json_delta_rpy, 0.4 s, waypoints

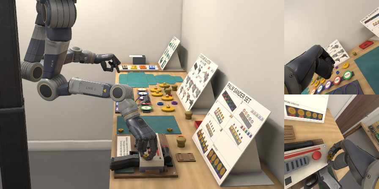R 339 -416 62, 0 1 -100, 45 -90 -1, 16, tips 14 31 124, 24 63 125, 7 61 125, -10 41 57, -22 41 52. L 410 274 220, 62 -16 -76, -74 20 -65, 0, tips 21 -44 80, 17 -48 125, 6 -44 74, -10 -40 66, -22 -39 59. Base. Camera -35 -1524 614, 30 92 -27, 95 -30 1

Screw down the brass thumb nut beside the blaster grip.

{"right": {"position": {"x": 2.4, "y": 2.2, "z": -1.0}, "rotation": {"roll": 0.0, "pitch": 0.1, "yaw": -41.5}, "grip": 0.02, "thumb": {"thumb_x": 1.3, "thumb_y": 3.7, "thumb_z": -0.6}, "index": {"index_x": -0.4, "index_y": -2.1, "index_z": -0.4}, "middle": {"middle_x": 0.0, "middle_y": -1.5, "middle_z": -0.5}, "ring": {"ring_x": -0.5, "ring_y": 0.6, "ring_z": -0.4}, "little": {"little_x": 0.0, "little_y": 0.8, "little_z": -0.4}}, "left": {"position": {"x": 0.3, "y": 0.3, "z": -0.2}, "rotation": {"roll": -0.1, "pitch": 0.0, "yaw": 0.0}, "thumb": {"thumb_x": -0.4, "thumb_y": -0.1, "thumb_z": 0.6}, "index": {"index_x": -0.4, "index_y": -0.2, "index_z": -0.4}, "middle": {"middle_x": 0.2, "middle_y": 0.0, "middle_z": 0.2}, "ring": {"ring_x": 0.0, "ring_y": 0.0, "ring_z": -0.1}, "little": {"little_x": 0.0, "little_y": -0.1, "little_z": 0.3}}}
